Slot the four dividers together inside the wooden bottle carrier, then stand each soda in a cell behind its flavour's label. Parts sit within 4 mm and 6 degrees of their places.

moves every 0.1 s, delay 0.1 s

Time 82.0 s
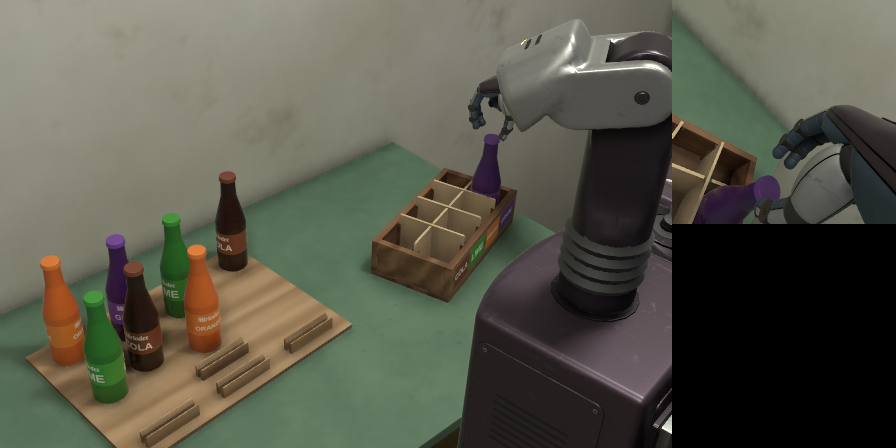C535 R560674567500600508431494573036t513515604i520564605m505564606r492534556l482533550e609628489

R453493465500499500500
R451498464
R451500464499498501500
R450500463499498501500e488493505
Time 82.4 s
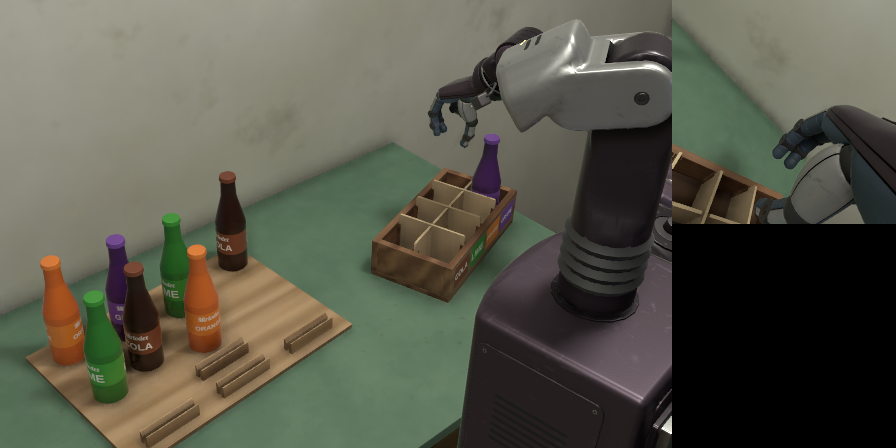C535 R541673553499600508430493571036t513515604i520564605m505564606r492534556l482533550e608627489

R451500463e484492507
R451499463500498500500e480492508
R452500464e475492509
R451500464500498500500e472492509
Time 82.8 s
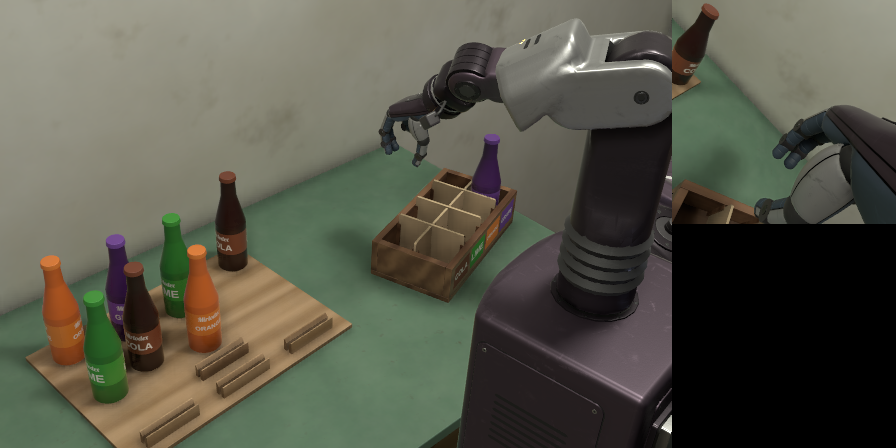C535 R521673539499600508429494570036t513515604i520564605m505564606r492534556l482533550e600624493

R451499464e467491509
R451499463499498500500e464491508
R452499464e463491506
R452500464500498501500e458494505
